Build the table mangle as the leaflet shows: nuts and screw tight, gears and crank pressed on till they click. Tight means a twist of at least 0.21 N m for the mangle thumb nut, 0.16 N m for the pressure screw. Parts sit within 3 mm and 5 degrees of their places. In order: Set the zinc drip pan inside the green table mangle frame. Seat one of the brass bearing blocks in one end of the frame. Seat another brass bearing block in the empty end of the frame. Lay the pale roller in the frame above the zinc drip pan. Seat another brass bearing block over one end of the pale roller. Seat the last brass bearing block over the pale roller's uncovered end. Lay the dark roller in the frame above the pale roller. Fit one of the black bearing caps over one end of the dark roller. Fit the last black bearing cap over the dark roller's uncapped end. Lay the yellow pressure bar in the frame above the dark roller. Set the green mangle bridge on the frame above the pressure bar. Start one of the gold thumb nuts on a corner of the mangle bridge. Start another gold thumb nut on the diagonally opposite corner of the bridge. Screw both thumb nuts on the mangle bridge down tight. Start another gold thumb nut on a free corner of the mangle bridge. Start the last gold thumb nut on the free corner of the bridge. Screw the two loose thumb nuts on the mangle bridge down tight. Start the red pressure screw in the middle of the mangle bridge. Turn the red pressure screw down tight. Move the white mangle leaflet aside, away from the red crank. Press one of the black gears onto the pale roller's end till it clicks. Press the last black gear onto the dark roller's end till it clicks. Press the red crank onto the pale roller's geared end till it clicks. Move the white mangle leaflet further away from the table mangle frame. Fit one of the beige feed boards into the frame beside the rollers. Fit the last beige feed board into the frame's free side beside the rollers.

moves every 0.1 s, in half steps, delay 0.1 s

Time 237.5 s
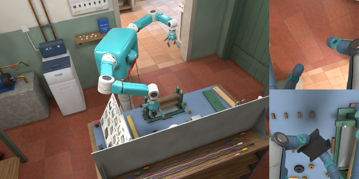C542 R512762485500600499547501588022t500483621i575500622m500518622r424500622e443690485 L571753687500600500421500438052t500533623i592500612m500467623r405500610e532704749

R551442592502428499500
R555448591501420502500e568484519
R558458586501416502500e576486524
R560466581502416499500
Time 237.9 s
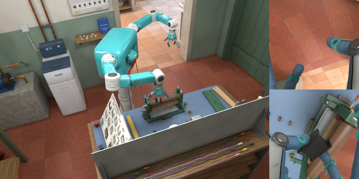C542 R523750505500600500495500600022t500483621i575500622m500518622r425500622e455688488 L571753687500600500421500438052t500533623i592500612m500467623r405500610e532704749

R560474574502414499500
R562482567502414499500
R564492562502414499500
R567502559500414500500
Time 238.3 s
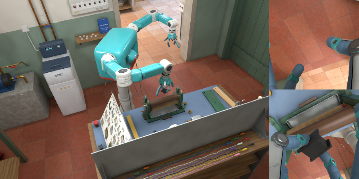C542 R537745521500600500436500577022t500483621i575500622m500518622r425500622e471687494 L571753687500600500421500438052t500533623i592500612m500467623r405500610e532704749

R572512553500414500500
R572520549502414499500
R572528543502414499500
R570530537502418499500
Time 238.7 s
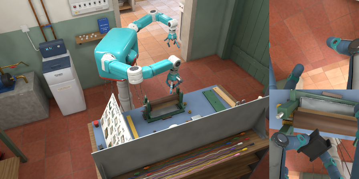C542 R553748533500600500403500524022t500483621i575500622m500518622r425500622e488692504 L571753687500600500421500438052t500533623i592500612m500467623r405500610e532704749

R557524531502434499500
R540516522499452498500
R521508512499474498500
hold
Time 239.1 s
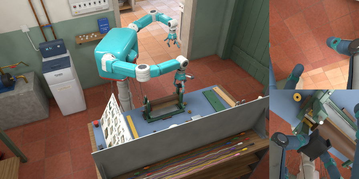C542 R565753539499600501402499478022t500483621i575500622m500518622r425500622e499698515 L571753687500600500421500438052t500533623i592500612m500467623r405500610e532704749

hold
hold
hold
R498518501499500498500
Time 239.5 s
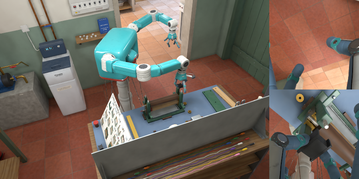C542 R567754540500600500404500471022t500483621i575500622m500518622r425500622e499698516 L571753687500600500421500438052t500533623i592500612m500467623r405500610e532704749

R500540500501502496500
R501542502
R501530502
R499522503
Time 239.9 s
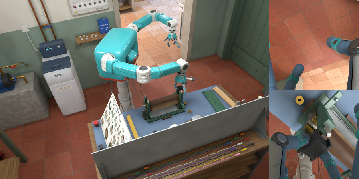C542 R567761540502600500404502472022t500483621i575500622m500518622r425500622e499702516 L571753687500600500421500438052t500533623i592500612m500467623r405500610e532704749

R496520501
R498524501
R498534501
R498536501
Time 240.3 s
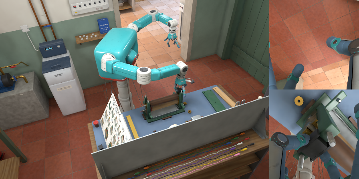C542 R567767540502600500404502472022t500483621i575500622m500518622r425500622e500705516 L571753687500600500421500438052t500533623i592500612m500467623r405500610e532704749

R499534503
R498520501499502498500
hold
hold
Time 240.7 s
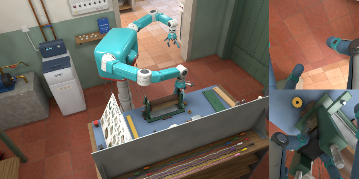C542 R567773540502600500404502472022t500483621i575500622m500518621r425500622e500708516 L570753687500600500421500438052t500533623i592500612m500467623r405500610e532704749

hold
R500498500
hold
hold
hold
R498496501500500500500
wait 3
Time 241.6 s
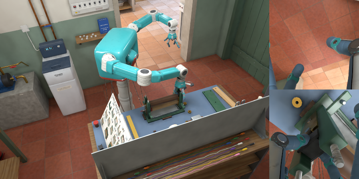C542 R567773540502600500404501472022t500483621i575500622m500518621r425500622e500708516 L571753687500600500421500438052t500533623i592500612m500467623r405500610e532704749

R500498500t500522486m500467477
Rt500507497m500489495
Rt500499500m500501500
Rt500498500m500502500
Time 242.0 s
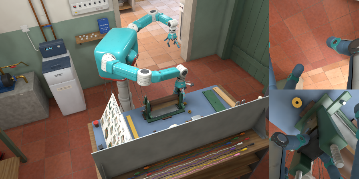C542 R567773540502600500404502472023t500482621i575500622m500519622r425500622e500708516 L571753687500600500421500438052t500533623i592500612m500467623r405500610e532704749

Rt500497500m500503500
Rt500497500m500503500
hold
Rm500503501
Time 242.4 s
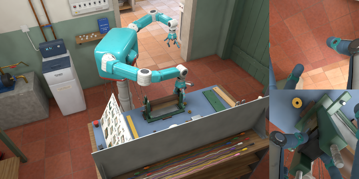C542 R567773540502600500404502472028t500479622i575500622m500521621r425500622e500708516 L571753687500600500421500438052t500533623i592500612m500467623r405500610e532704749

Rm500503501
hold
Rm500504502
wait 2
R496500499t500495500i506500497m500510502r494500497
R494502500t500494501i512500494m500512503r488500493
Rt500494501i514500492m500514503
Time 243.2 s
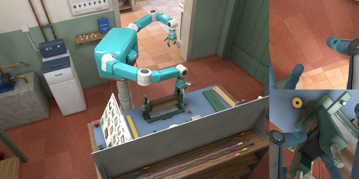C542 R567773540502600500404502472033t500475622i578500621m500522621r422500621e500708516 L571753687500600500421500438052t500533623i592500612m500467623r405500610e532704749

Rt500496501i511500493m500516503r489500493
Ri506500495m500517503r489500492
Ri504500496m500517503r491500493
Rm500518503
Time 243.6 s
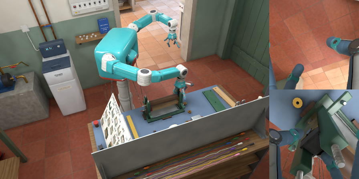C542 R567773540502600500404502472041t500470623i589500615m500525621r409500613e500708516 L571753687500600500421500438052t500533623i592500612m500467623r405500610e532704749

Ri505500496m500519504
R493500498m500519504
R493482498m500519504r499500499
R495460498i506500495m500509502
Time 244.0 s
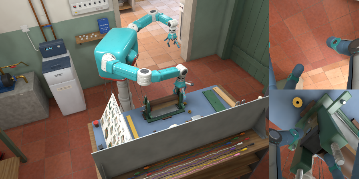C542 R567773540502600500404502472050t500470623i591500613m500534623r405500609e500708516 L571753687500600500421500438052t500533623i592500612m500467623r405500610e532704749

R496428499502496499500t500506498i504500497m500486497r501500501
R490410508500488500500t500518493i501500499m500464487r504500503
R473410520500472500500t500500501i502500498m500494499r499500500
R459424529501456502500t500501500i501500499m500494498r499500499
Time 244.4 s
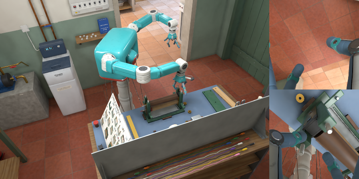C542 R565758541502600500406502466027t500480620i594500610m500521620r406500610e499701515 L571753687500600500421500438052t500533623i592500612m500467623r405500610e532704749

R461444527499456503500t500490504i502500498m500511505
R471460521499468503500m500505502r499500499
R485478512501484502500t500495501m500505502
R493492505501494502500
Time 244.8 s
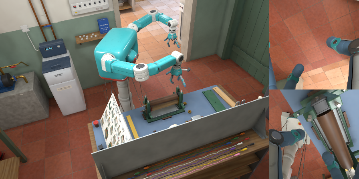C542 R559747546501600500419501442042t500472623i596500609m500528623r404500609e496694512 L571753687500600500421500438052t500533623i592500612m500467623r405500610e532704749

hold
hold
B500500499
B500500492
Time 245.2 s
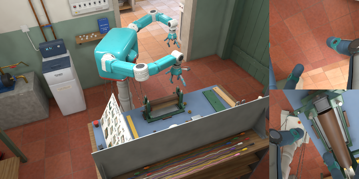C542 R558747546500600500419500441044t500471623i596500608m500529623r404500609e496694512 L571753687500600500421500438052t500533623i592500612m500467623r405500610e532704749

B500500479
R497498499 B499500463
L497496499 B499499450
R497498497 L499498498 B499497440
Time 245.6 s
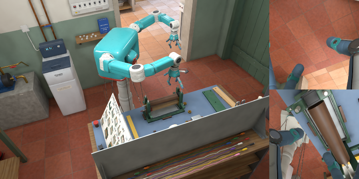C542 R552747539500600500415500447044t500471623i596500608m500529623r404500609e489694511 L575753679500600500417500444052t500533623i592500612m500467623r405500610e539704745

B499495433
L501498497 B498494427
R498496501 B499492428
B499489432
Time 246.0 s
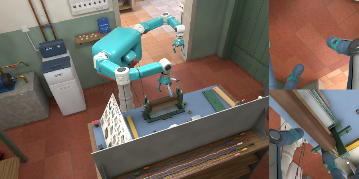C542 R532747522500600500406500465044t500471623i596500608m500529623r404500609e466694507 L583753655500600500408500462052t500533623i592500612m500467623r405500610e560704727

B499486440
B499484450
B499482463
B498480480
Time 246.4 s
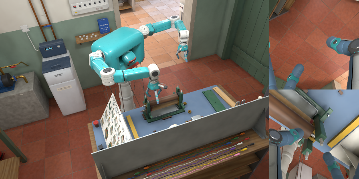C542 R513747510500600500402500482044t500471623i596500608m500529623r404500609e443694507 L586753631500600500402500479052t500533623i592500612m500467623r405500610e578704706

R501498504 L499498504
hold
hold
hold
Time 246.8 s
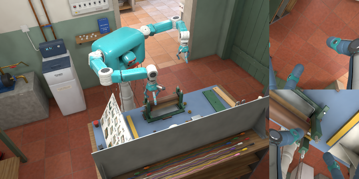C542 R511747509500600500401500484044t500471623i596500608m500529623r404500609e440694507 L586753629500600500402500481052t500533623i592500612m500467623r405500610e580704702

hold
hold
hold
R494494500 B500500500
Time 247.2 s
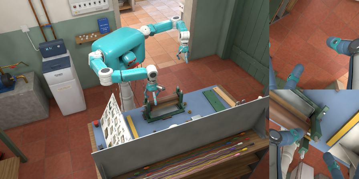C542 R511747509500600500401500484044t500471623i596500608m500529623r404500609e440694507 L587753629500600500402500481052t500533623i592500612m500467623r405500610e581704702

R476488487500498500500
R454480472500496500500
R425470461500492500500
R404466451500490500500
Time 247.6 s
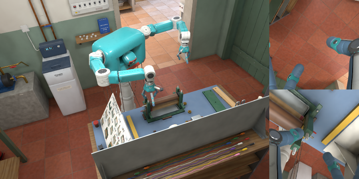C542 R505744505500600500402500482045t500471623i596500608m500529623r404500609e435693505 L587753628500600500402500481052t500533623i592500612m500467623r405500610e581704701

R397472443500490500500
R398478438500490500500
R395484437500490500500
R392488440500490500500
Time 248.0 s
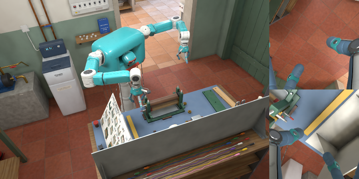C542 R483739492500600500403500474045t500471623i596500608m500529623r404500609e415690501 L587753629500600500402500481052t500533623i592500612m500467623r405500610e581704702

R392494440500490500500
R393496438502490499500
R395498437503490501500
R395500437501490502500e431492520
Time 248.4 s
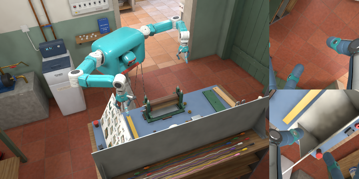C542 R459738479501600500406501467045t500471623i596500608m500529623r404500609e394690503 L586753629500600500402500481052t500533623i592500612m500467623r405500610e581704702

R396512439500488500500
R399526442500488500500
R407548446500490500500
R417568451500492500500
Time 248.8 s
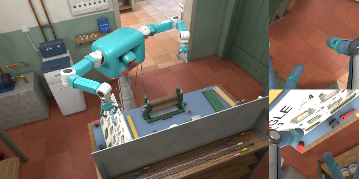C542 R437743466500600500409500459045t500471623i596500608m500529623r404500609e380690507 L586753629500600500402500481052t500533623i592500612m500467623r405500610e581704702

R431588461500494500500
R445602469500494500500
R453608474500494500500
R458610477499496498500
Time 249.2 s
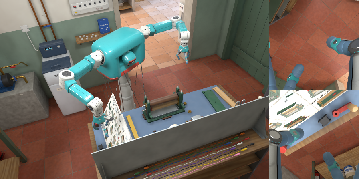C542 R423763457500600500411500455045t500471623i596500608m500529623r404500608e375695508 L586753629500600500402500481052t500533623i592500612m500467623r405500610e581704702

R460610478499496498500e507538491
R463602479500496500500e515540488
R471580485500496500500e516532490
R478556491e507528495
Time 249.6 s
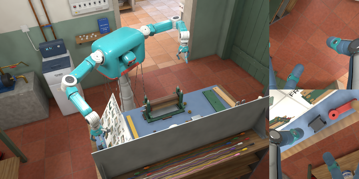C542 R414786452500600501412500452045t500471623i596500608m500529623r404500608e376703506 L586753629500600500402500481052t500533623i592500612m500467623r405500610e581704702

R487528494e502518499
R496508499e504504499
Re500500500
hold
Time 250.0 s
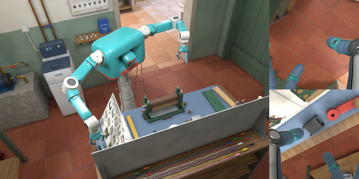C542 R412791451500600500413500451045t500471623i596500608m500529623r404500608e378707505 L586753629500600500402500481052t500533623i592500612m500467623r405500610e581704702

hold
R499524503500504500500
R499550504500508500500
R499562504500508500500
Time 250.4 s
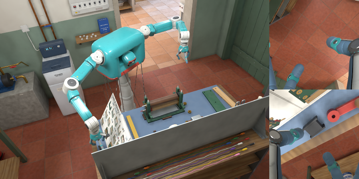C542 R412795452500600500412500453045t500471623i596500608m500529623r404500608e378708505 L586753629500600500402500481052t500533623i592500612m500467623r405500610e581704702

R501560502500508500500
R501554502
R499542503
R499522503497500499500
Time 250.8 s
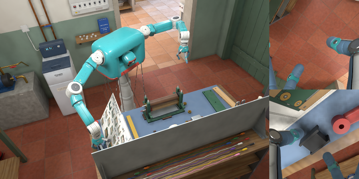C542 R412807452500600501410500457045t500471623i596500608m500529623r404500608e381716504 L586753629500600500402500481052t500533623i592500612m500467623r405500610e581704702

hold
hold
R500496500t500504500m500496500
Rt500512500m500488500
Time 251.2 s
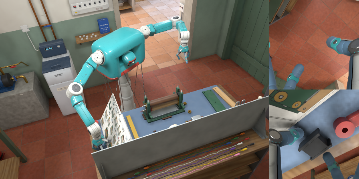C542 R412810452500600500410500457044t500471623i596500608m500529623r404500608e382718504 L586753629500600500402500481052t500533623i592500612m500467623r405500610e581704702

Rm500488500
Rt500505499m500494498
Rt500513493i497500503m500479489r503500502
Rt500524484i495500504m500465474r504500504
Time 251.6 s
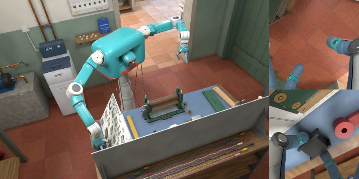C542 R412810452500600500410500457027t500480623i596500608m500521623r404500609e382718504 L586753629500600500402500481052t500533623i592500612m500467623r405500610e581704702

Rt500531476i495500504m500458463r505500504
Ri495500504m500460465r505500504
Ri495500504r505500504
Rt500529479i495500504r505500504
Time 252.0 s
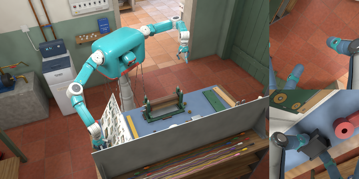C542 R412810452500600500410500457022t500483621i591500613m500518622r410500613e382718504 L586753629500600500402500481052t500533623i592500612m500467623r405500610e581704702

Ri494500504r506500504
R498492501i494500504r506500504
R501470502i494500504r506500504
R503442503i494500503r506500503
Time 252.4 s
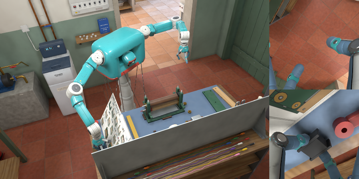C542 R412809452500600500410500457022t500483621i585500617m500518622r416500617e382718504 L586753629500600500402500481052t500533623i592500612m500467623r405500610e581704702

R512414511
R522394520
R529386524501502502500i496500502r504500502
R532384525
